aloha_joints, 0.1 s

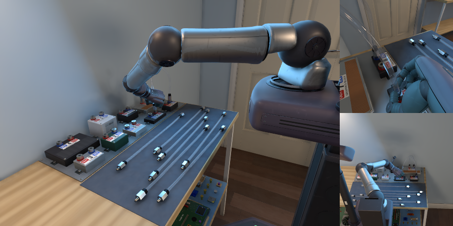R joints -29 89 -57 64 14 56 151, 641 -165 70, 40 -43 -81, -72 -69 1, 4, tips 18 27 107, 20 50 105, 6 43 74, -10 41 66, -21 39 60. Torso joints 756. Base. Camera 85 650 451, 46 -79 -40, -87 -49 -3
[-0.500, 1.556, -1.003, 1.115, 0.251, 0.973, 2.631, 0.04, 0.018, 0.027, 0.107, 0.020, 0.050, 0.105, 0.006, 0.043, 0.074, -0.010, 0.041, 0.066, -0.021, 0.039, 0.060, 0.756, 0.000, 0.000, 0.000]

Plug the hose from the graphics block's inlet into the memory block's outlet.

[-0.489, 1.586, -0.993, 1.083, 0.261, 0.974, 2.648, 0.02, 0.017, 0.029, 0.107, 0.020, 0.049, 0.107, 0.006, 0.043, 0.074, -0.010, 0.041, 0.066, -0.021, 0.039, 0.060, 0.755, 0.000, 0.000, 0.001]
